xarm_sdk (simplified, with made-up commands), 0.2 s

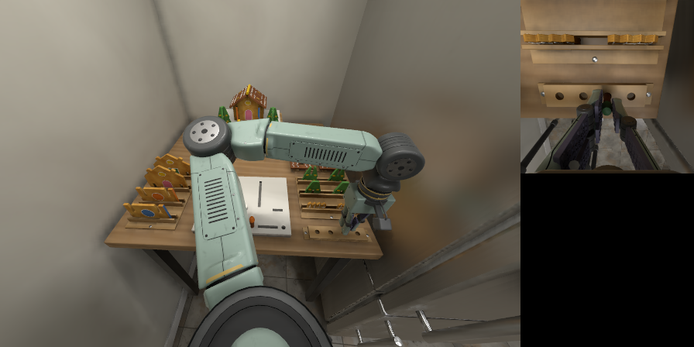R 499 -253 59, 0 0 -100, -4 -100 0, 13. Base. Head 0 43. Camera 239 0 502, 73 0 -68, 0 -100 0
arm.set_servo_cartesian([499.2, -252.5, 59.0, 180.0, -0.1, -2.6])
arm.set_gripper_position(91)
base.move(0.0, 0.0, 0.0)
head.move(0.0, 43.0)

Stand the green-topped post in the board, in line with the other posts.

arm.set_servo_cartesian([499.8, -239.9, 82.3, 180.0, -0.2, -2.5])
arm.set_gripper_position(58)
base.move(0.1, 0.0, 0.0)
